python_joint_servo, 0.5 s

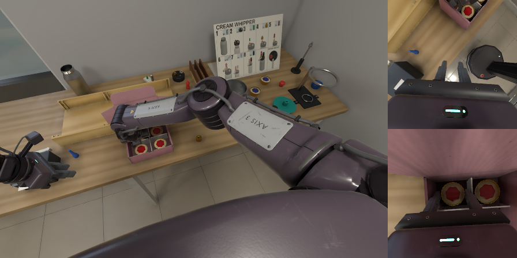R joints 75 -13 -119 49 -49 -20 -26, 591 92 895, 47 1 -88, 2 -100 0, 61. L joints 42 82 -53 115 -62 0 -116, 435 305 1032, 22 -31 -92, -81 -58 0, 27. Torso joints 869. Base. Head -18 56. Camera 124 -18 1568, 53 -17 -83, -31 -95 0
right.servo_j([1.317, -0.222, -2.068, 0.853, -0.864, -0.356, -0.459])
right.gripper.move(0.061)
left.servo_j([0.727, 1.436, -0.918, 2.010, -1.088, -0.007, -2.027])
left.gripper.move(0.027)
torso.move(0.869)
base.move(0.000, 0.000, 0.000)
head.move(-0.315, 0.979)

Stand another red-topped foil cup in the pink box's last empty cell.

right.servo_j([1.370, -0.179, -2.031, 0.952, -0.915, -0.368, -0.425])
right.gripper.move(0.058)
left.servo_j([0.727, 1.436, -0.918, 2.011, -1.088, -0.007, -2.027])
